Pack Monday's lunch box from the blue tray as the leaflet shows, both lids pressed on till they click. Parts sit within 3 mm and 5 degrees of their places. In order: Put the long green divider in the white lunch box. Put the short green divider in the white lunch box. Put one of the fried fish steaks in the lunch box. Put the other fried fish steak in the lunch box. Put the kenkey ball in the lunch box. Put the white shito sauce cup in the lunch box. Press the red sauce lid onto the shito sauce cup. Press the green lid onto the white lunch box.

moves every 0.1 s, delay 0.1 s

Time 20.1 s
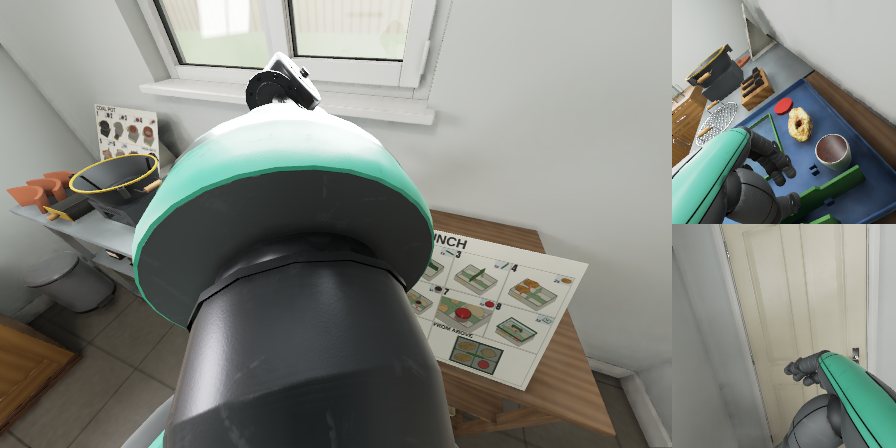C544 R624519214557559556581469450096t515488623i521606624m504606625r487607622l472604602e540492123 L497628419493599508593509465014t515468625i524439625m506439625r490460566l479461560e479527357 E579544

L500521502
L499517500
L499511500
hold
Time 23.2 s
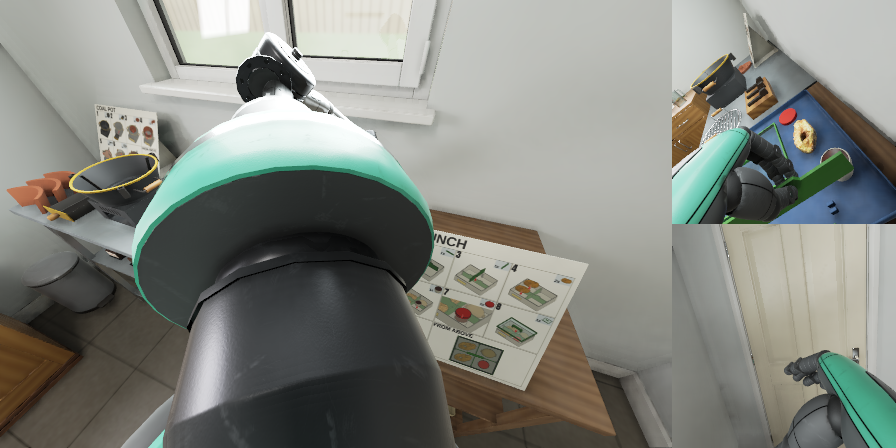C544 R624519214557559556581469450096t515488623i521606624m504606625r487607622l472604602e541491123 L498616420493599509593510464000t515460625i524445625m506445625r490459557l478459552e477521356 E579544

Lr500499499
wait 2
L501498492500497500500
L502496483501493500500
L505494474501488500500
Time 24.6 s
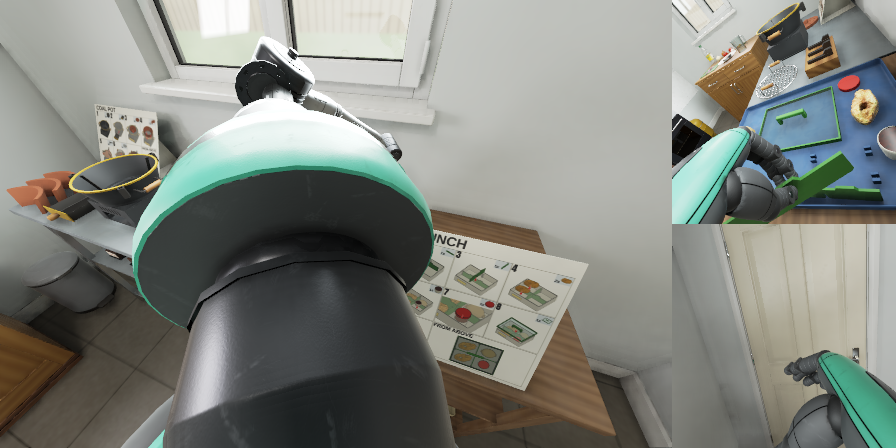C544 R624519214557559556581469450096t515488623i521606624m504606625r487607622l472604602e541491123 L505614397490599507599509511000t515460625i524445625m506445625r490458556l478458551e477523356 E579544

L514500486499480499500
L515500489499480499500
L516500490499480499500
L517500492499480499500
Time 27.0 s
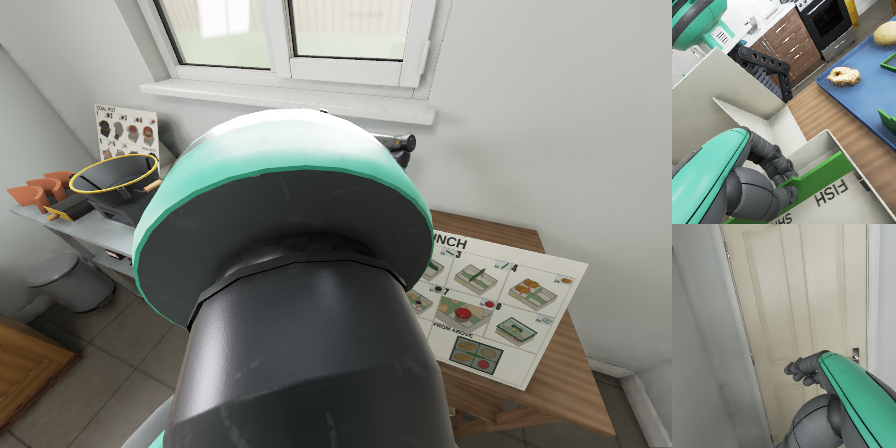C544 R624519214557559556581469450096t515488623i521606624m504606625r487607622l472604602e540492123 L533620383495600491536510593000t515460625i524445625m506445625r490458556l478458551e491546358 E579544

L501511500
L500511500
L500511500
L500511500
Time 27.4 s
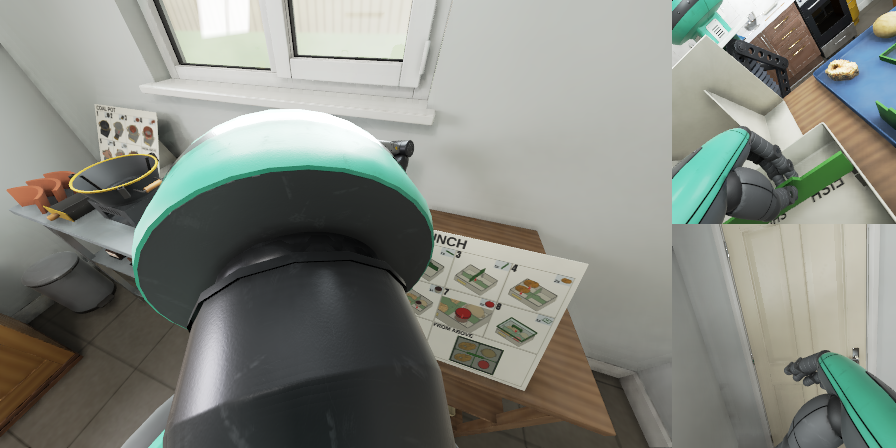C544 R624519214557559556581469450096t515488623i521606624m504606625r487607622l472604602e540492123 L533624383496600492536509593000t515460625i524445625m506445625r490458556l478458551e493548357 E579544

L500513500
L500515500
L500517500t502490497m499506498r500499500
L500517500
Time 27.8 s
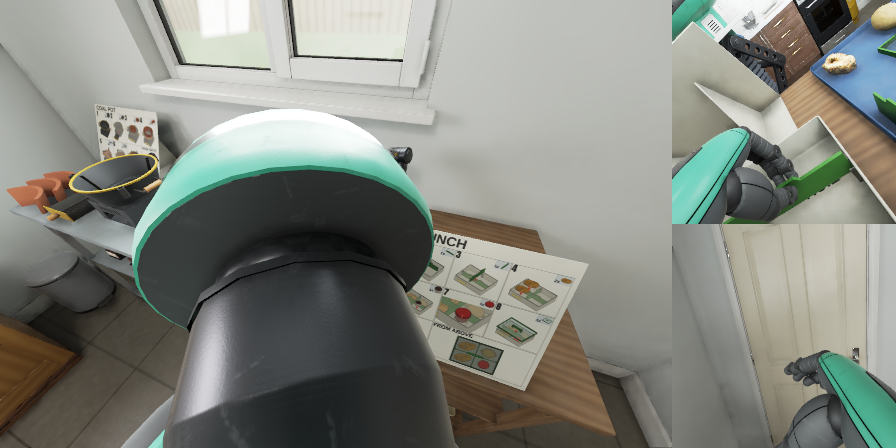C544 R624519214557559556581469450096t515488623i521606624m504606625r487607622l472604602e540492123 L533629383496600492536509593000t515460625i524445625m506445625r490458556l478458551e494551357 E579544

L500514500
L500510500
L500507500
L500506500
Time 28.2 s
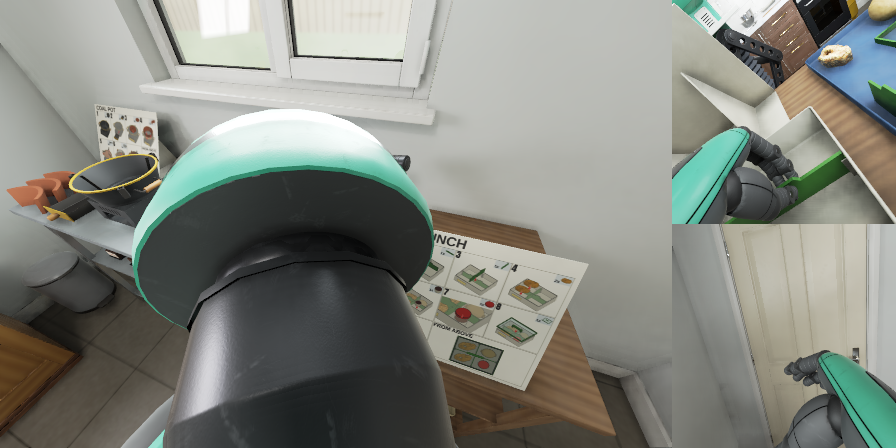C544 R624519214557559556581469450096t515488623i521606624m504606625r487607622l472604602e540491123 L533636383496600492536509593000t516460625i524445625m506445626r490457556l478458551e497555355 E579544

hold
L501502500
hold
hold
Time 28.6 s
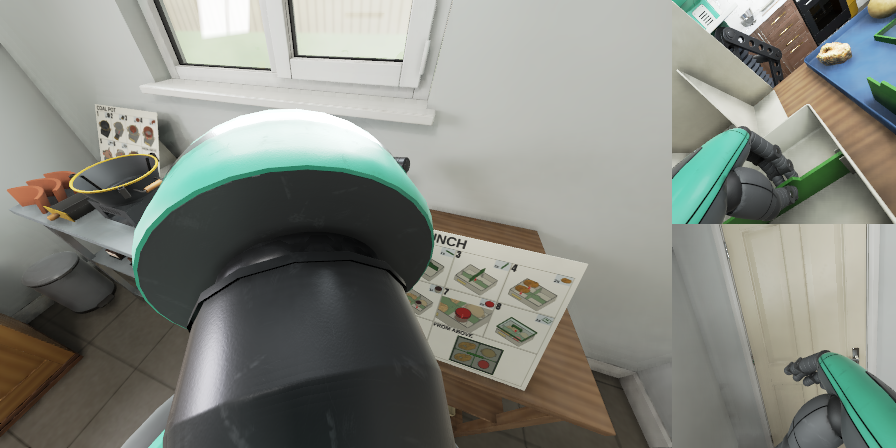C544 R624519214558559556581469450096t515488623i521606624m504606625r487607622l472604602e541492123 L533637384496600492536509593000t516460625i524445625m506445626r490457556l478458551e498556355 E579544

hold
L500502500t501495498i499502499m500503498
Lt500501500i500501500m500501500
Li500499500m500499500
Lt500501500i500498500m500498500
L500501500t500502500i500497500m500497500
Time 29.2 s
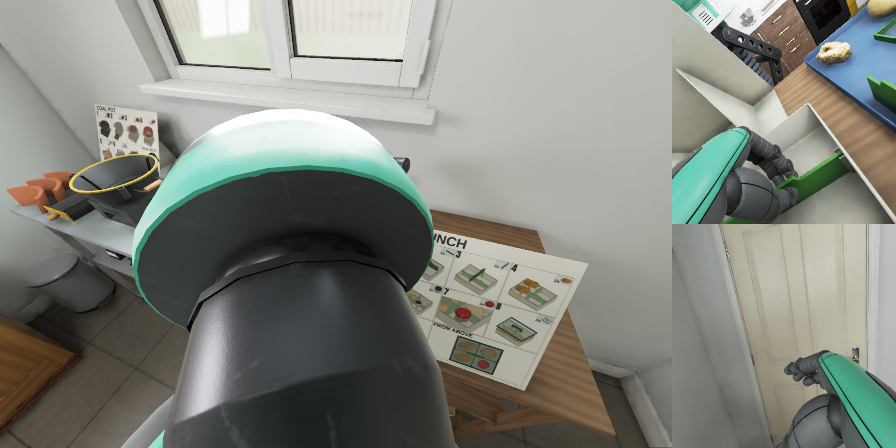C544 R624519214557559556581469450096t515488623i521606624m504606625r487607622l472604602e541492123 L533637383496600492536509593002t516462625i524444625m506444626r490457556l478458551e498556355 E579544

Lt500503500i500497500m500497500
Lt500509500i500492500m500492500r500501502l500502502
Lr500502506l500501503
Li500495500r500501505l501502506
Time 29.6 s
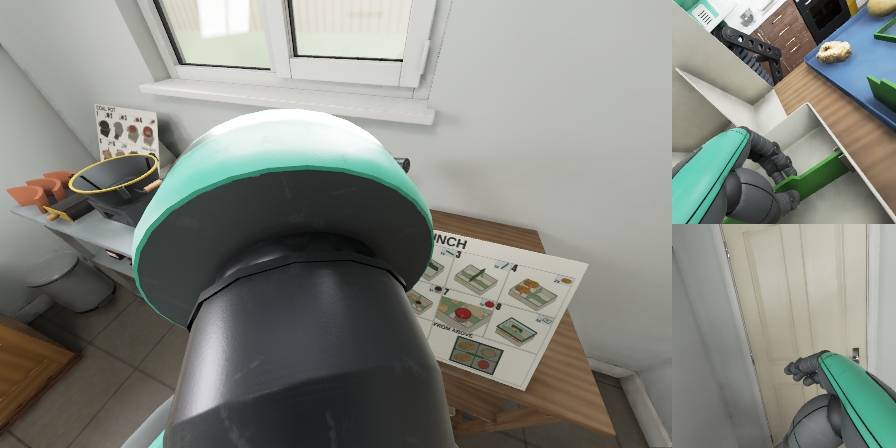C544 R624519214557559556581469450096t515488623i521606624m504606625r487607622l472604602e540491123 L533638383496600492536509593013t516467625i524439625m506438626r490458557l478459552e498556355 E579544

Lr500501503
Lr500500502l500500503
Lr500500502l500500502
L500495500r500500502l500500502
L500486500t499500499r500500502
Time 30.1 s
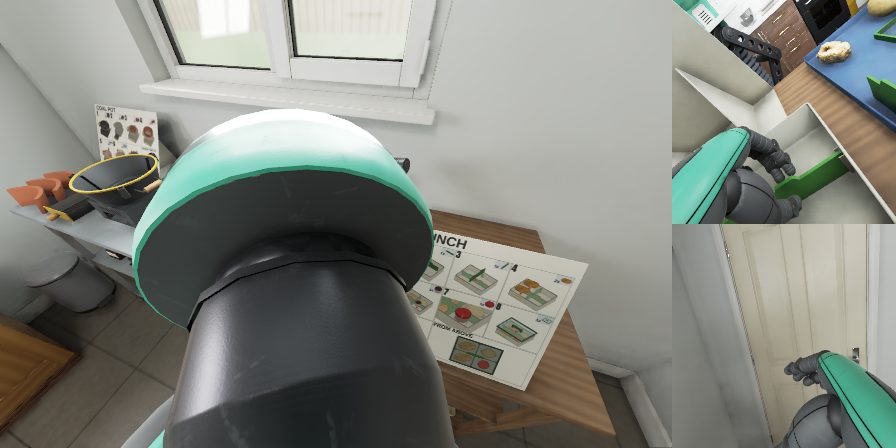C544 R624519214557559556581469450096t515488623i521606624m504606625r487607622l472604602e540492123 L533638383496600492536509593021t516471625i524436625m506435626r490459563l478460558e498556355 E579544

L500477500r500500502
L500471499t499500500
L499471499r500501501
L499475500r500501501
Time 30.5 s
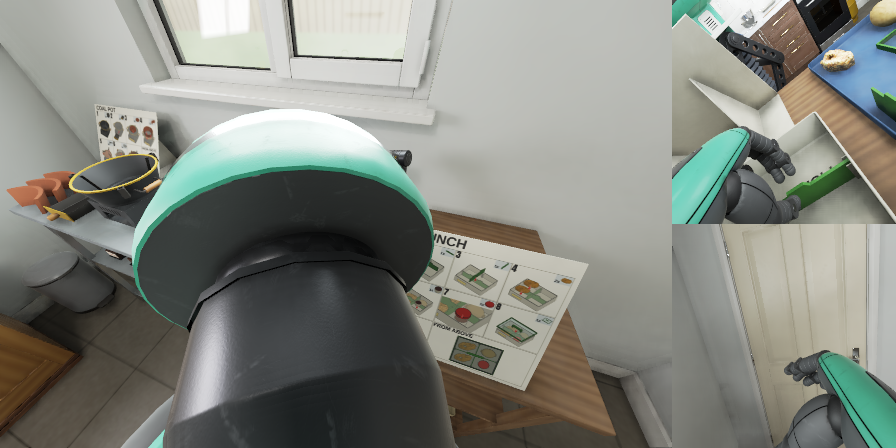C544 R624519214557559556581469450096t515488623i521606624m504606625r487607622l472604602e540492123 L533630383496600492536509593021t515471624i524435625m506435626r490459565l478460559e494551357 E579544

L500483500
hold
L500498500
hold
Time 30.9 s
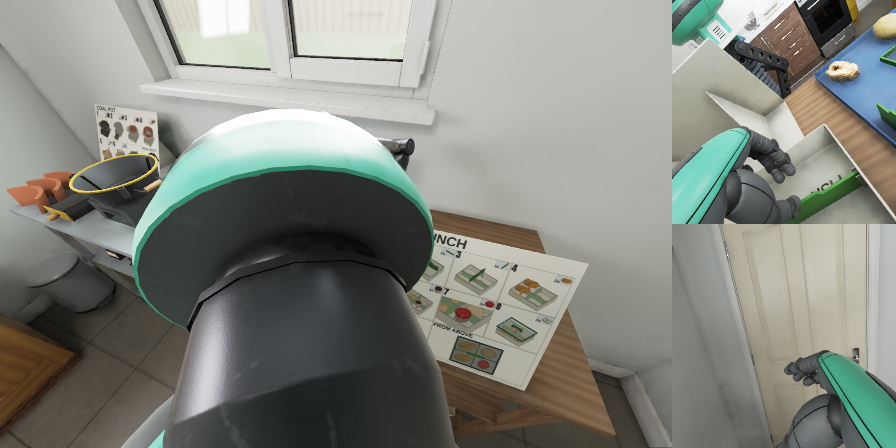C544 R624519214558559556581469450096t515488623i521606624m504606625r487607622l472604602e541492123 L533623383496600492536509593021t515471625i524435625m506435626r490460566l478460559e492547358 E579544

hold
hold
L498499502501502500500
L494499507505507501500
L488498514510513503500
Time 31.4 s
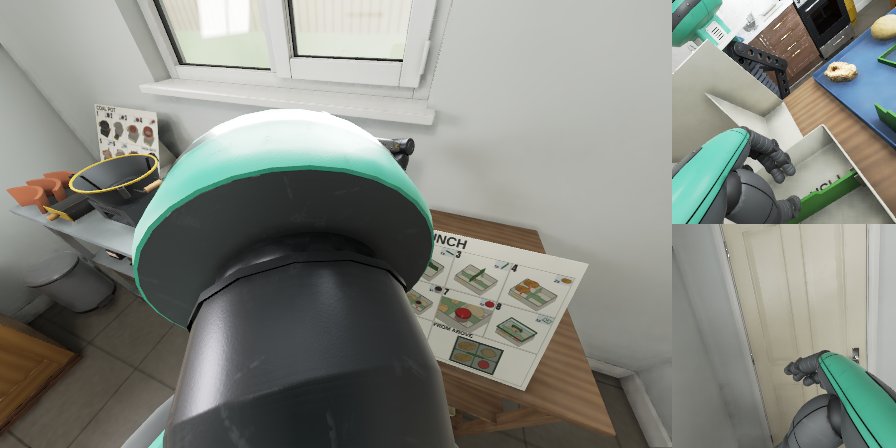C544 R624519214557559556581469450096t515488623i521606624m504606625r487607622l472604602e540492123 L533622384496600493537508592021t515471625i524435625m506435626r490460566l478460559e492547358 E579544

L480497522515520504500
L473495530519526506500
L466492536520532508500
Re500500500 L463489538520537509500e477473499
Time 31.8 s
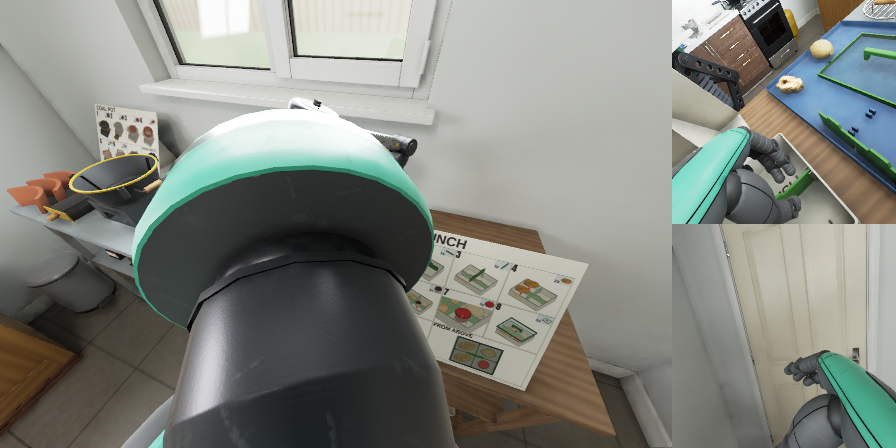C544 R624519214557559556581469450096t515488623i521606624m504606625r487607622l472604602e540492123 L524621395491598517563493577021t515471625i524435625m506435626r490460566l478460559e488542358 E579544

L460488537518541511500e472474498
L459489533516544512500e464477494
L460493523511544513500e461482491
L469497510507540512500e465488490
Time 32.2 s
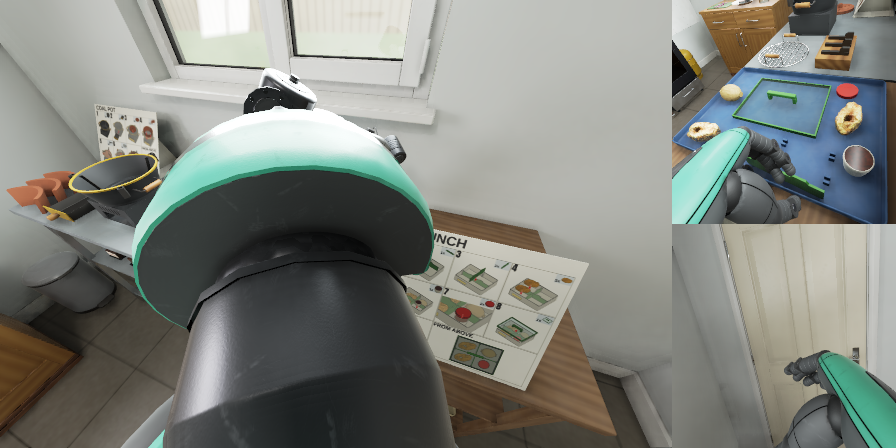C544 R623519214557559556581470450096t515488623i521606624m504606625r487607622l472604602e540491123 L509616410495590543595492529021t515471625i524435625m506435626r490460566l478460559e477531357 E579544

L476503500503537511500e465493488
L484508491501533510500e469497488
L490510486499528507500e473500488
L495509485498522505500e479500490
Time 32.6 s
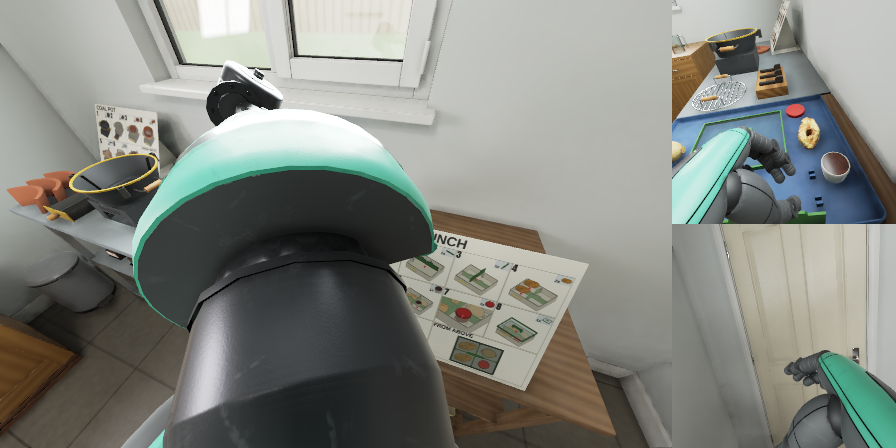C544 R624519214557559556581469450096t515488623i521606624m504606625r487607622l472604602e541491123 L501617410504588547599505484021t515471625i524435625m506435626r490460566l478460559e464528352 E579544

L498507488498514503500e486501493
L500503493499507501500e492501496
hold
hold
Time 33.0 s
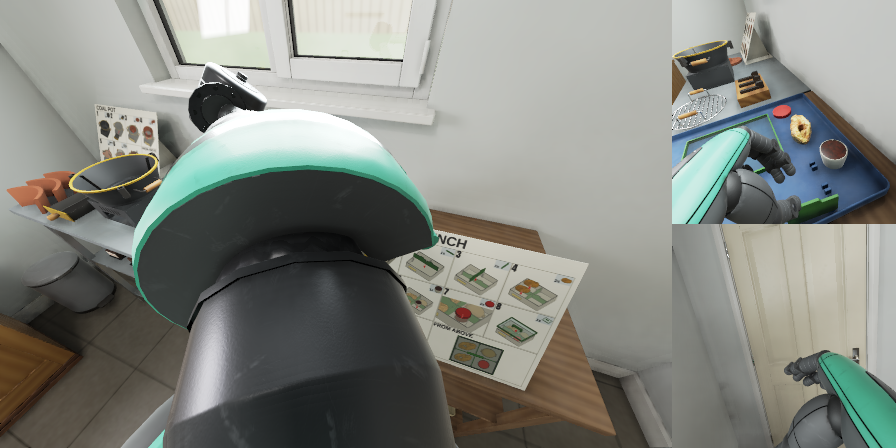C544 R624519214558559556581469450096t515488623i521606624m504606625r487607622l472604602e540491123 L500620405510590543592509461021t515471625i524435625m506435626r490460566l478460559e457528349 E579544

hold
hold
L501509501501500501500
L502518502
L502525503
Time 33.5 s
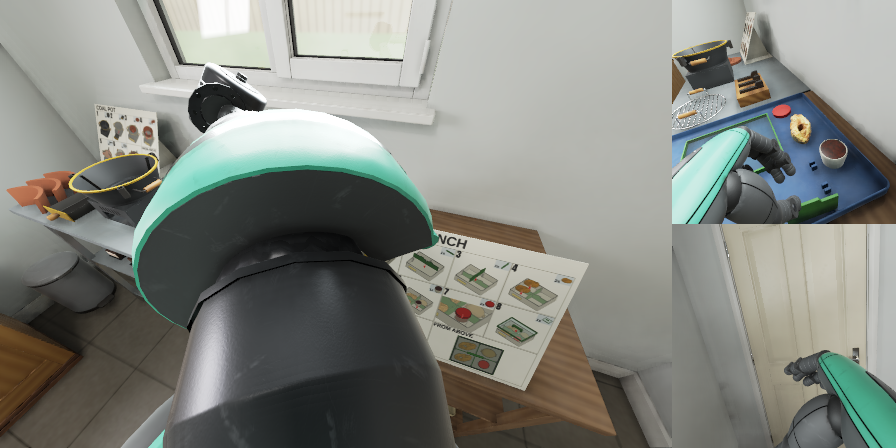C544 R624519214557559556581469450096t515488623i521606624m504606625r487607622l472604602e540491123 L500620405510590543592509462021t515471625i524435625m506435626r490460566l478460559e458529350 E579544

L502526504500501500500
L502525504
L501522504
L501518503
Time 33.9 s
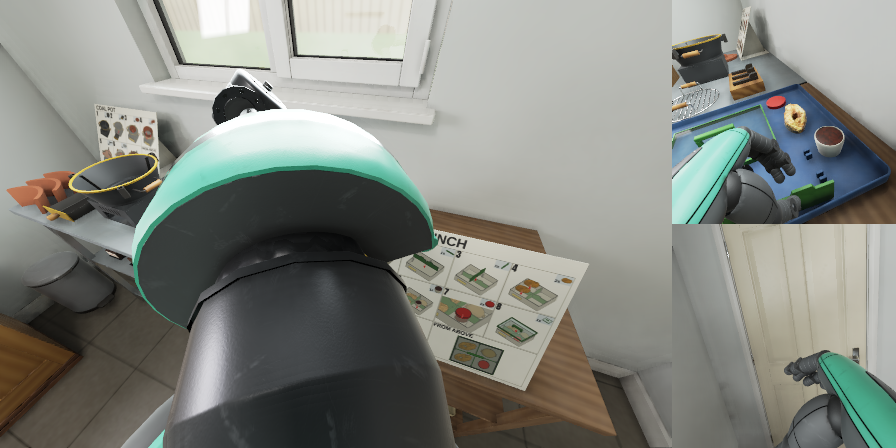C544 R623519214557559556581469450096t515488623i521606624m504606625r487607622l472604602e540491123 L501631407509590544591510461021t515471625i524435625m506435626r490460566l478460559e465532353 E579544

L500515503
L501509502
L500504501
hold
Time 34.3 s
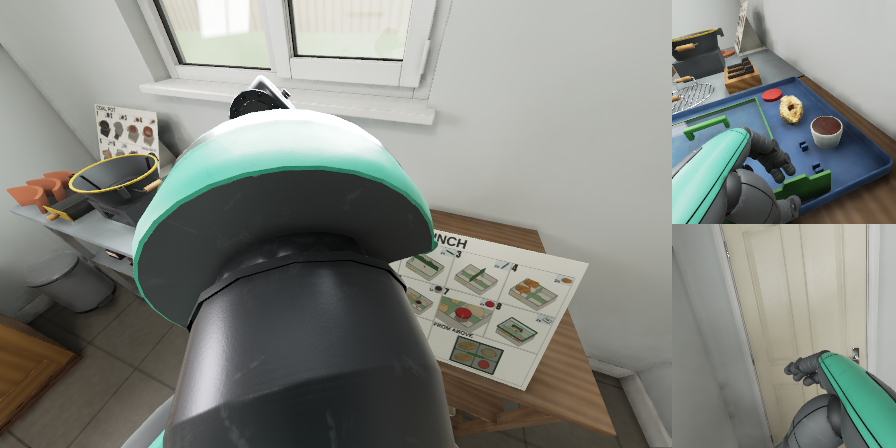C544 R624519214557559556581469450096t515488623i521606624m504606625r487607622l472604602e540491123 L501637408509590544591509461021t515471625i524435625m506435626r490460566l478460559e470534355 E579544

hold
hold
Lt500494500i500505500m500506499
hold
Li500505500m500506500
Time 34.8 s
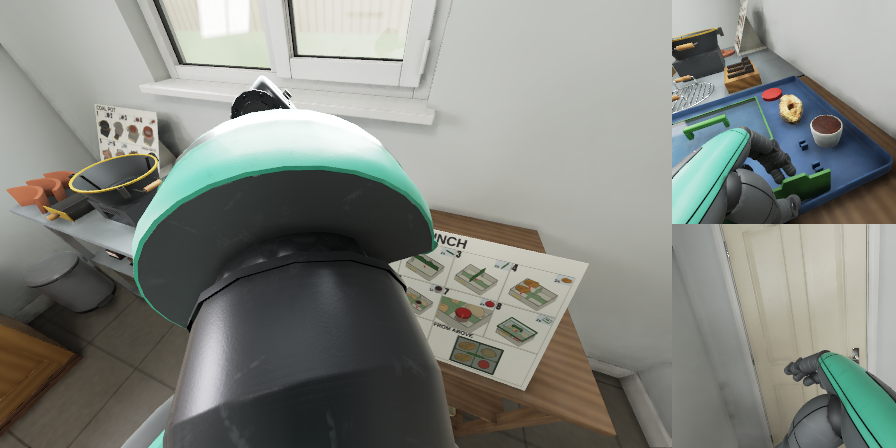C544 R624519214557559556581469450096t515488623i521606624m504606625r487607622l472604602e540491123 L501638408509590543591509461016t515468625i524438625m506438625r490460566l478460559e470534355 E579544

Lt500495500i500505500m500505500
Lt500495500i500505500m500505500
Lt500495500i500505500m500505500
Lt500495500i500505500m500505500
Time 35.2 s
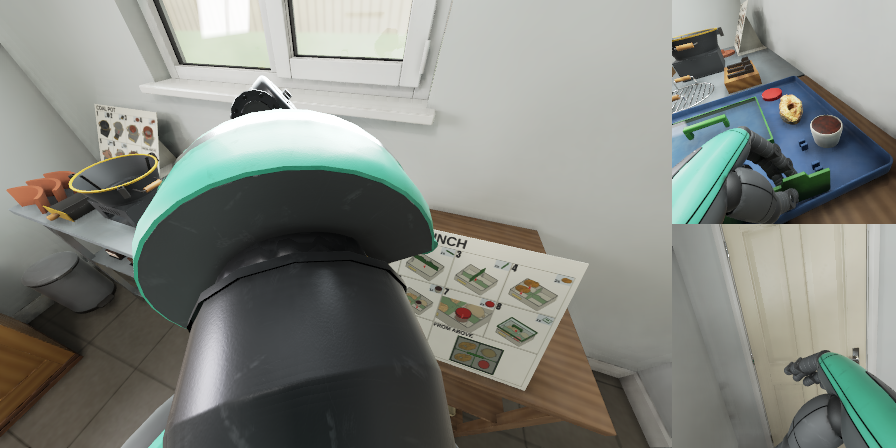C544 R624519214557559556581469450096t515488623i521606624m504606625r487607622l472604602e540491123 L501638408509590543591509461003t515462625i524444625m506445625r490460566l478460559e470534355 E579544

Lt500499500m500501500
Lt501494498i499502499m500502499r500500499
Lt501492497m500502498r500500497l500500498
Lt501490497i499503499m500504498
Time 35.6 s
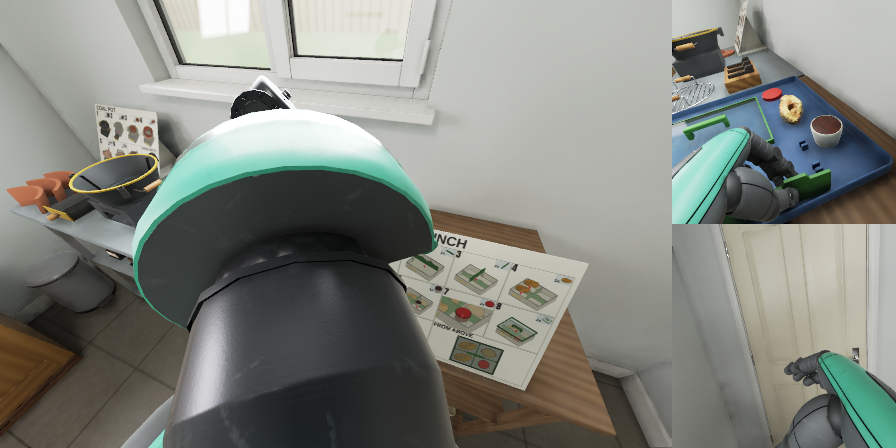C544 R624519214557559556581469450096t515488623i521606624m504606625r487607622l472604602e540491123 L501638408509590543591509461001t515462625i524446626m506446626r490460565l478460559e470534355 E579544

Li499505499m500505498r500500497l501500497
L500494500r500500497
L500485499l501499498
L500475500
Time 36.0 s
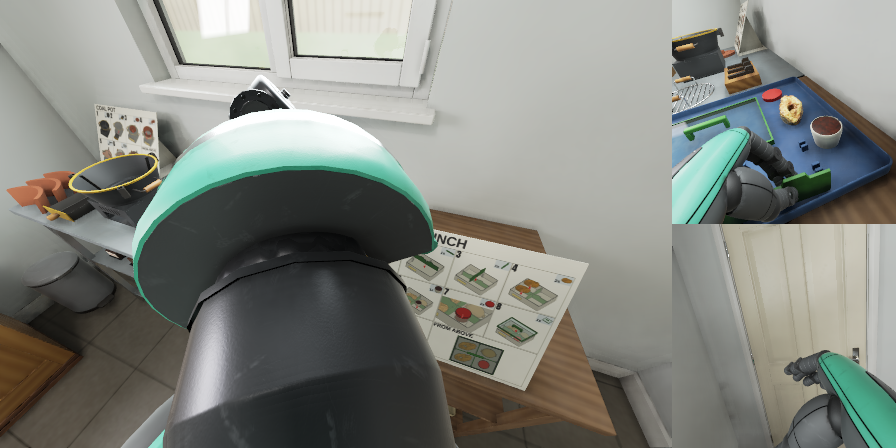C544 R624519214557559556581469450096t515488623i521606624m504606625r487607622l472604602e540491123 L501637408509590543591509461000t515461625i524446626m506446626r490460562l479460556e470534355 E579544

L500469500r500499498l500499498e480491492
L502466499e479493491
L505465497e481495491
L517470491500499500500
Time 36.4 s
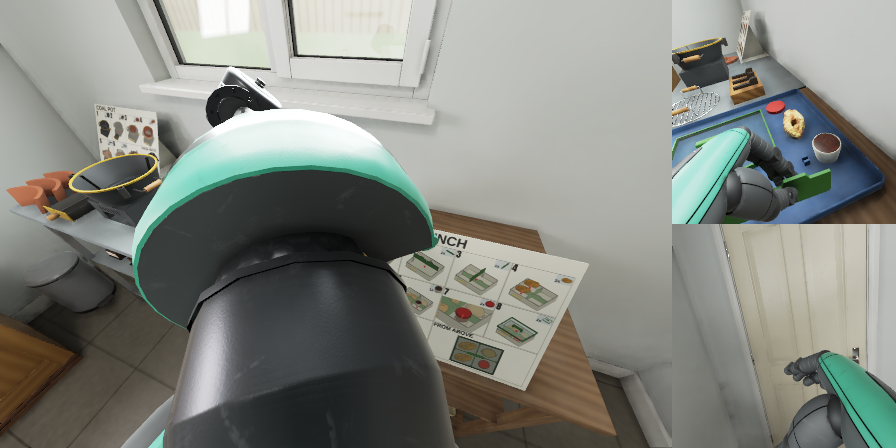C544 R624519214558559556581469450096t515488623i521606624m504606625r487607622l472604602e540492123 L502624408509590543591509461000t515461625i524446626m506446626r491459559l479459554e462531352 E579544

L534480483
L548489477500498501500
L554496475
L555499474500498500500
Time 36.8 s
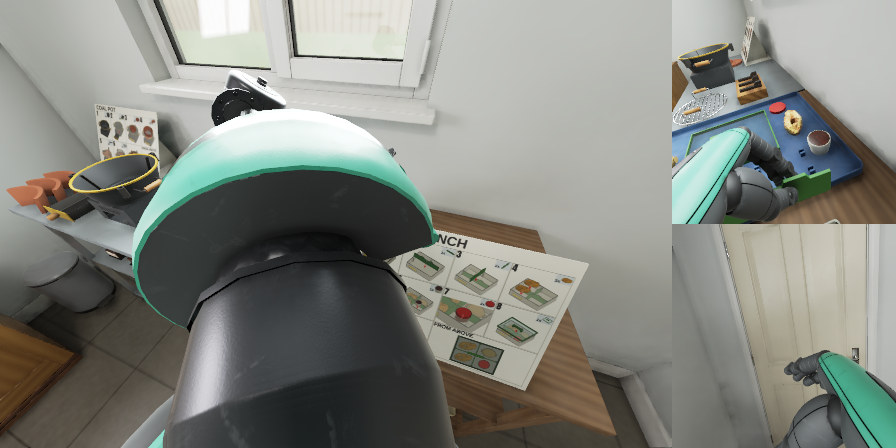C544 R624519214558559556581469450096t515488623i521606624m504606625r487607622l472604602e541491123 L516617401508590544592510463000t515461625i524446626m506446626r491459559l479459554e465531353 E579544

L555501474500498500500
L551503476500498500500
L545506478
L535508483500499500500
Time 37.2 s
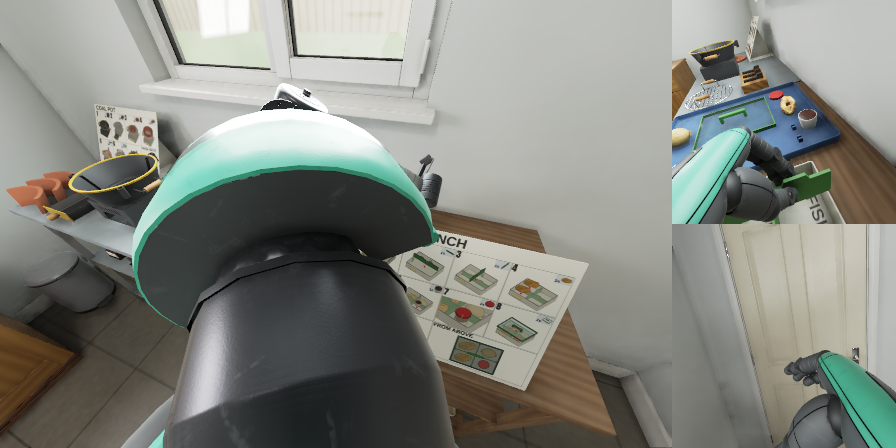C544 R623519214558559556581469450096t515488623i521606624m504606625r487607622l472604602e540491123 L537617391507589544593510465000t515461625i524446626m506446626r491459559l479459554e482537358 E579544

L524507488
L514505493
L507503496
L503502498
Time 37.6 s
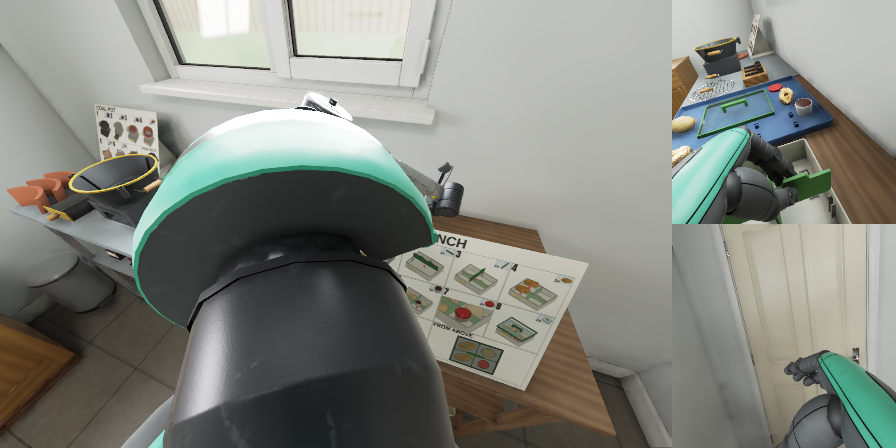C544 R623519214557559556581469450096t515488623i521606624m504606625r487607622l472604602e540491123 L546620386506589544593510466000t515461625i524446626m506446626r491459559l479459554e493540358 E579544

hold
hold
hold
L500501502499499499500
L501504503499499498500
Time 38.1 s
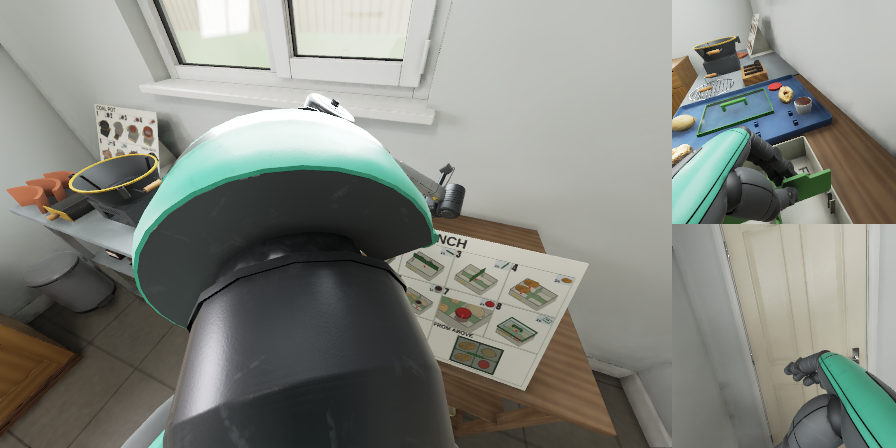C544 R624519214557559556581469450096t515488623i521606624m504606625r487607622l472604602e540491123 L546621386507589544593510466000t515461625i524446626m506446626r491459559l479459554e494541358 E579544

L500507503
L500509501
L500510500
L500511499
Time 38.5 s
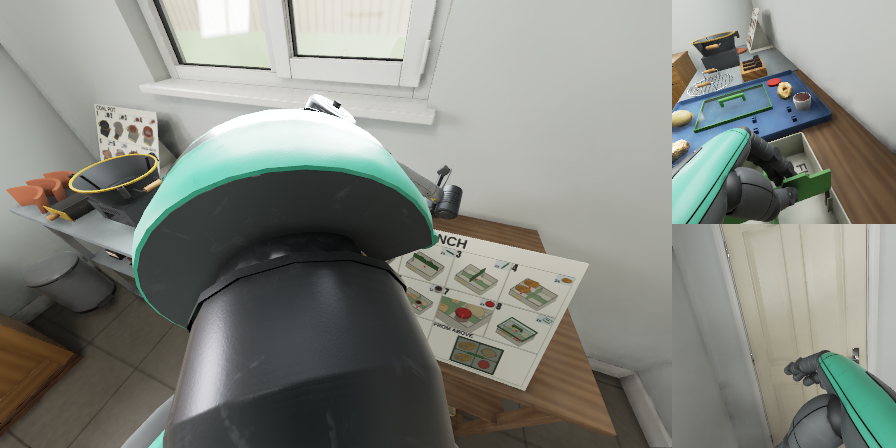C544 R624519214557559556581469450096t515488623i521606624m504606625r487607622l472604602e540491123 L547624387508590544594508467000t515461625i524446626m506446626r491459559l479459554e495541358 E579544

L500511500e506499500
L500511500
L500512500
L500515499
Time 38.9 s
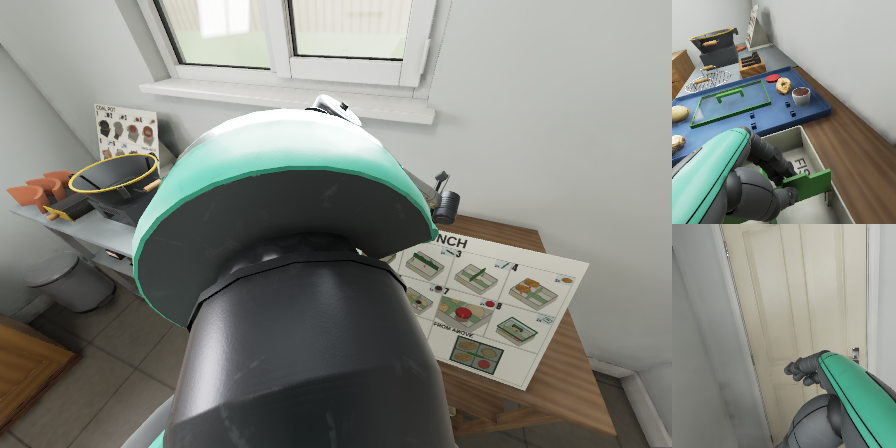C544 R623519214557559556581470450096t515488623i521606624m504606625r487607622l472604602e540491123 L547628387508590544594508466000t515461625i524446626m506446626r491459559l479459554e497542358 E579544

L500516500
L500517500
L500513500
L500509500
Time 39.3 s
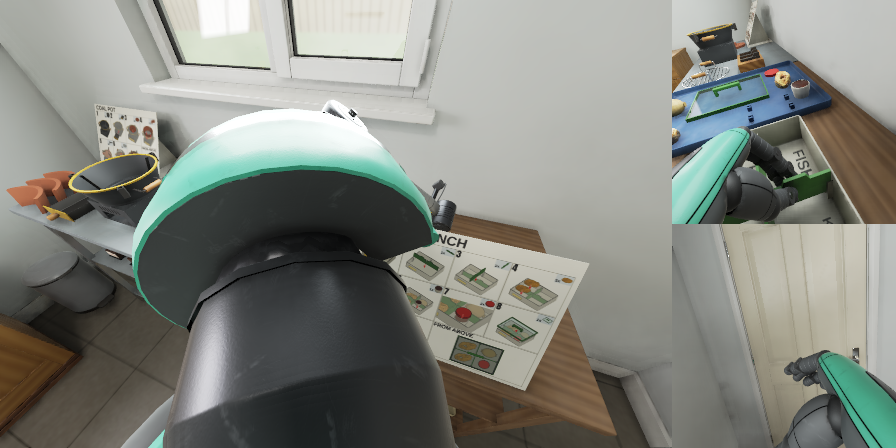C544 R623519214558559556581469450096t515488623i521606624m504606625r487607622l472604602e540491123 L547635387508590544594508466000t515461625i524446626m506446626r491459559l479459554e500544358 E579544

L500506500
L500506500
L500504500
hold
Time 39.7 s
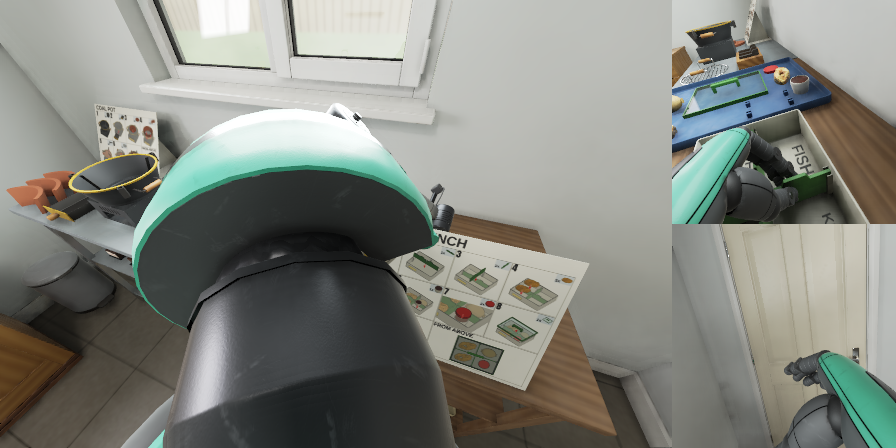C544 R623519214557559556581469450096t515488623i521606624m504606625r487607622l472604602e540491123 L547638387508590543594508466000t515461625i524446626m506446626r491459559l479459554e502545357 E579544

hold
Lt501494498i499502499m500503498
Lt500498500i500501500m500501500
Lt500501500i500499500m500499500
Lt500501500i500499500m500499500
Lt500502500i500498500m500498500
Lt500502500i500497500m500497500
Lt500505500i500494500m500495500r500500501l500500501
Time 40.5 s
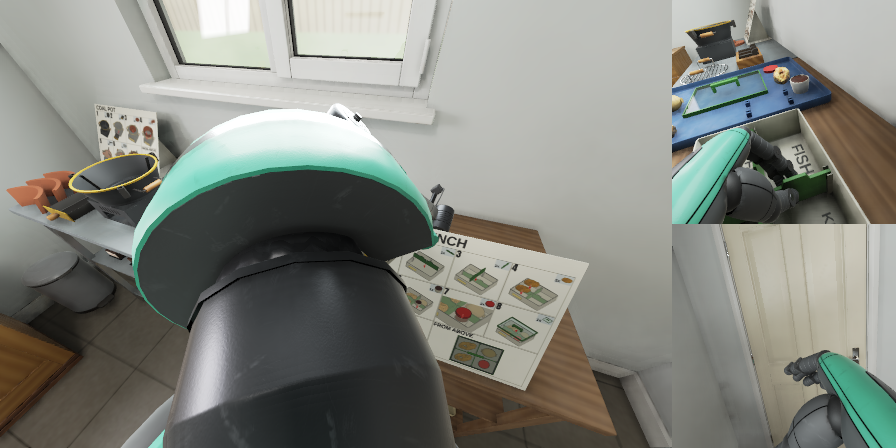C544 R623519214557559556581469450096t515488623i521606624m504606625r487607622l472604602e540491123 L547638387508590543594508466004t515463625i524444626m507444626r491459559l479459554e502545357 E579544

Lt500509499i500490499m500490499r500500502
Lt500513499i500486499m500486499l500500503
Lt500516500i500484500m500483500r500500502l500500502
Lt500518500i500483500m500483500r500500502
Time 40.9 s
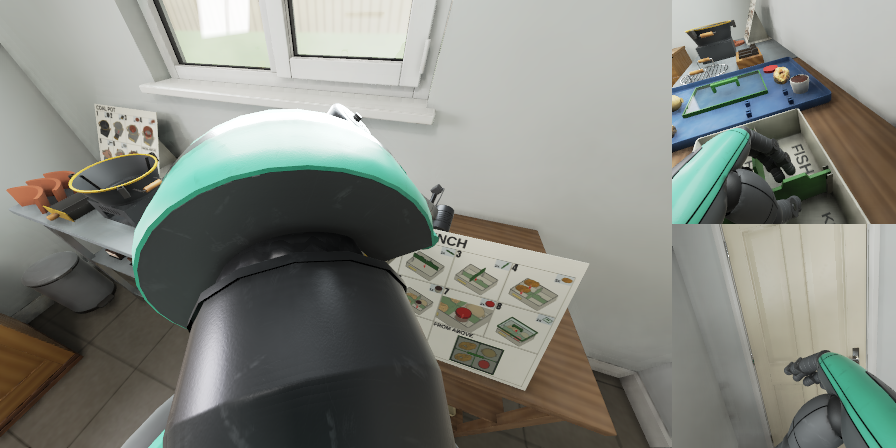C544 R623519214557559556581469450096t515488623i521606624m504606625r487607622l472604602e540491123 L547638387508590543594508466027t515474624i524432625m507432625r491459561l479459556e502545357 E579544

Lt500518500i500483500m500483500l500500502
Lt500516500i500485500m500485500r499500502
Lr499500502
Lr500500502l500501501
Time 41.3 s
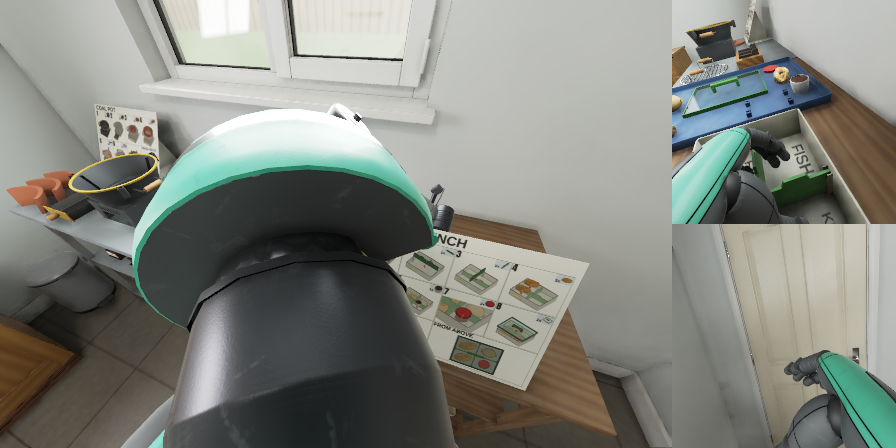C544 R623519214557559556581469450096t515488623i521606624m504606625r487607622l472604602e540491123 L547638387508590543594508466068t515495625i524412626m507411625r490459563l478459558e502545357 E579544

Lr500500502
hold
Ll501501501
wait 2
L500498500
L500490500
L499481500
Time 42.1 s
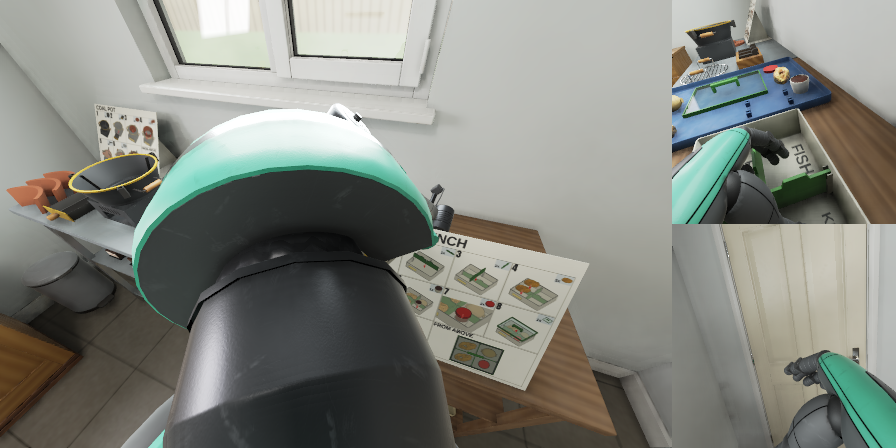C544 R623519214557559556581469450096t515488623i521606624m504606625r487607622l472604602e540491123 L547638387508590543594508466074t515498625i524409626m507409625r490459566l479461560e502545357 E579544

L498473501500501500500
L496470504499503500500
L489474510496508501500
L482480517494513501500
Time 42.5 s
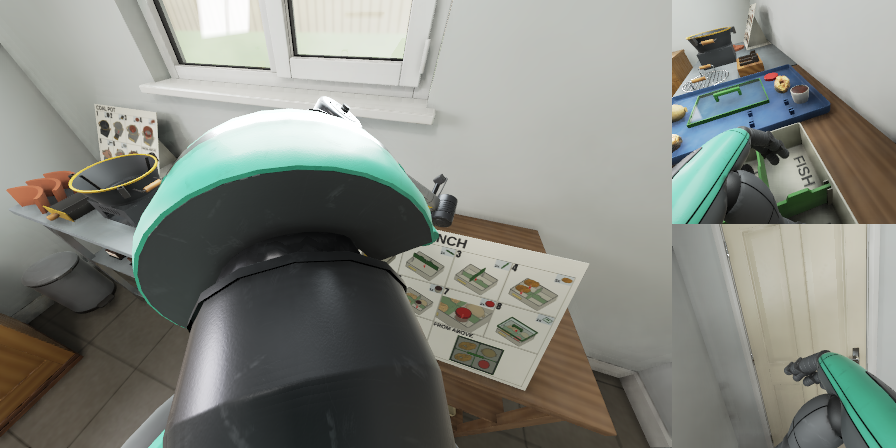C544 R623519214557559556581469450096t515488623i521606624m504606625r487607622l472604602e540491123 L546630387508590543593508465074t515498625i524409626m507409625r490459566l479461560e496542358 E579544

L478487521494517502500
L477491522494518503500
L478494521494519503500
L478496522494518503500
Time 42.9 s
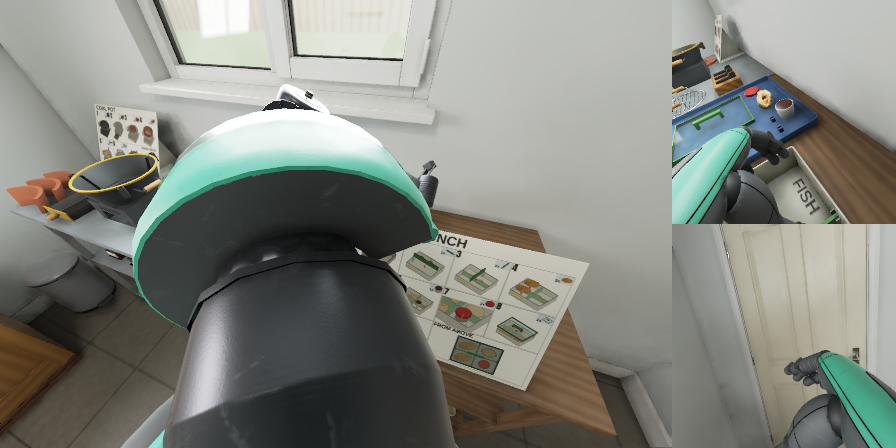C544 R624519214557559556581469450096t515488623i521606624m504606625r487607622l472604602e540491123 L539622394514594533583507445074t515498625i524409626m507409625r490459566l479461560e481537358 E579544

L478497522494518503500
L478498522495518504500
L478499522495518504500
L478499522495518505500
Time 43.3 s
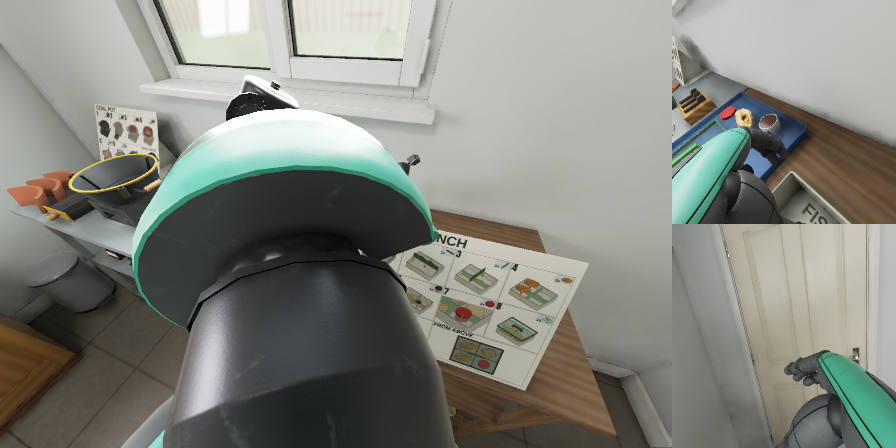C544 R623519214557559556581470450096t515488623i521606624m504606625r487607622l472604602e540491123 L530621403516597521567505426074t515498625i524409626m507409625r490459566l479461560e468533355 E579544

L478500521495518505500
L479500521496518505500
L479501521496518505500
L479501521496518506500e490496495
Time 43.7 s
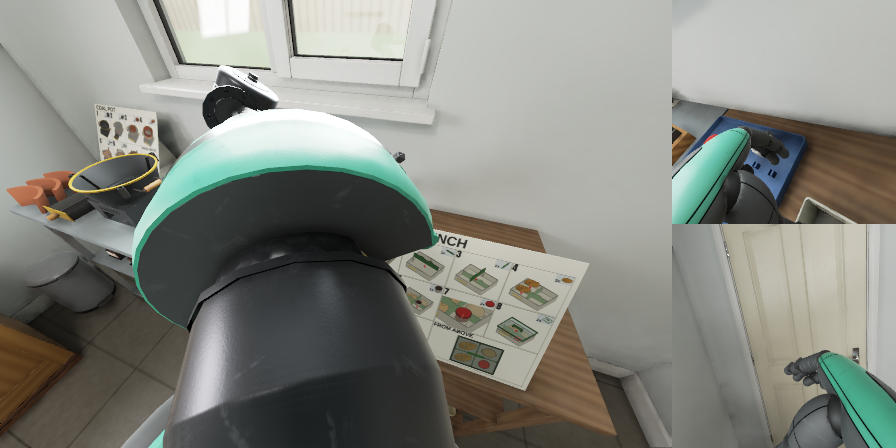C544 R623519214557559556581469450096t515488623i521606624m504606625r487607622l472604602e540491123 L521621411513599510545503411074t515498625i524409626m507409625r490459566l479461560e461529351 E579544

L479503521496518506500e492498496
L480505521497518506500
L481509519498517505500
L484509517499515505500
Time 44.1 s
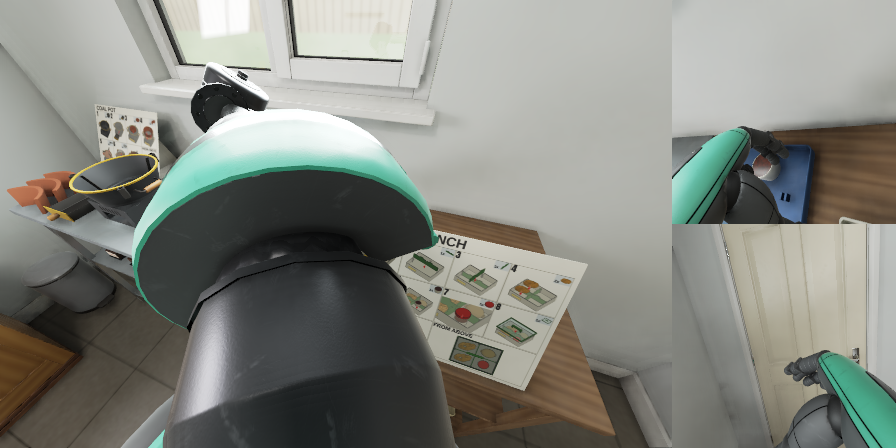C544 R624520214558559556581469450096t515488623i521606624m504606625r487607622l472604602e541492123 L512623419506600502521501402074t515498625i524409626m507409625r490459566l479461560e458528350 E579544

L488508513499511504500
L491506509500507503500
hold
L498501501500501500500
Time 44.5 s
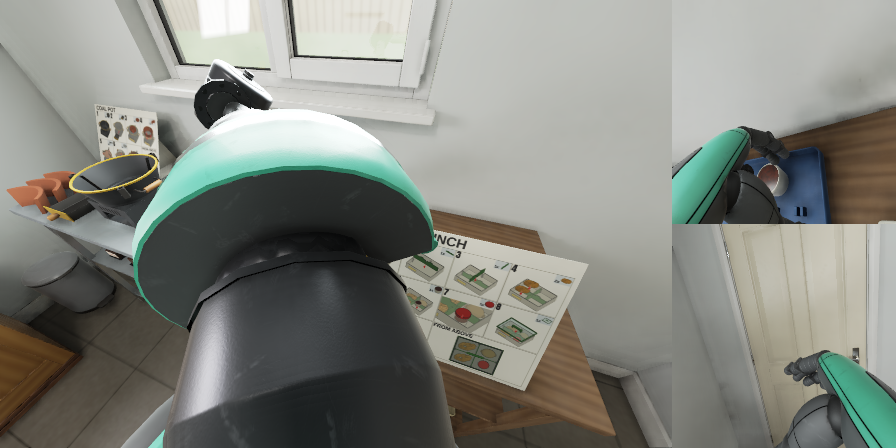C544 R624520214557559556581469450096t515488623i521606624m504606625r487607622l472604602e540491123 L507627425500600500505500400074t515498625i524409626m507409625r490459566l479461560e459528350 E579544

hold
L500500500500500500500
hold
B498501500
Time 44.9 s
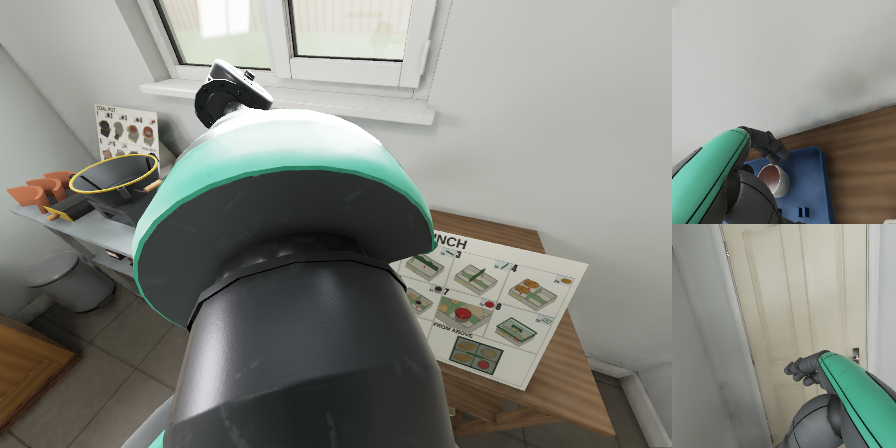C544 R624520214558559556581469450096t515488623i521606624m504606625r487607622l472604602e541491123 L506627425500600500504500400074t515498625i524409626m507409625r490459566l479461560e460528351 E579544

B493504500
B484509500
B476514500
B469519500
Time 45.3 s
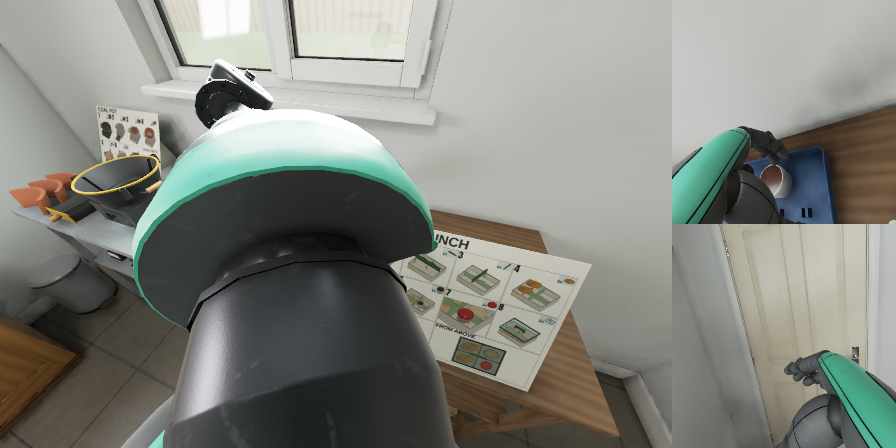C544 R623520214557560556581470450096t515488623i521606624m504606625r487607622l472604602e539492124 L506627425499600500504500400074t515498625i524409626m507409625r490459566l479461560e458528351 E579544

B464522500
B459524499
B457525499
B458525500
